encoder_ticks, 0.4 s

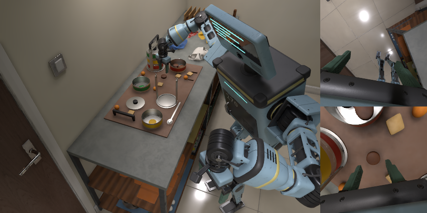R joints 62 114 -77 95 -72 57 -42, 213 -692 82, -1 0 -100, -35 94 0, 58. L joints 127 52 -77 89 100 -115 40, 498 340 358, 0 0 -100, 0 -100 0, 110. Torso joints 448. Base. Camera 779 627 1077, -27 -67 -69, -92 40 -4
2758,3349,1173,3134,1228,2695,1568,58,3498,2640,1167,3059,3189,742,2506,110,448,0,0,2048

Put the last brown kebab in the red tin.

2767,3302,1115,3108,1211,2641,1567,55,3500,2641,1167,3059,3189,741,2505,110,447,0,0,2048
